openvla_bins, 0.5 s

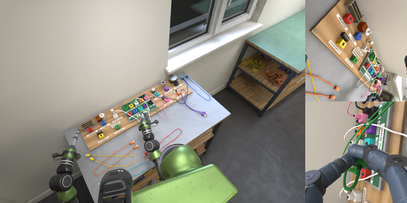R -52 90 1257, -8 -52 85, 45 74 49, 0, tips 0 -7 144, 12 -1 143, -12 18 147. L -415 240 1044, -7 -24 97, 12 -97 -23, 126, tips 0 76 145, 12 -74 147, -12 -74 146. Base. Camera 1995, -2 -61 -79

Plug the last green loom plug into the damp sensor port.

108 125 125 111 107 110 0 128 128 128 128 128 128 128 128 128 128 128 128 128 128 128 255 128 128 128 128 128 128 128 128 128 128 128 128
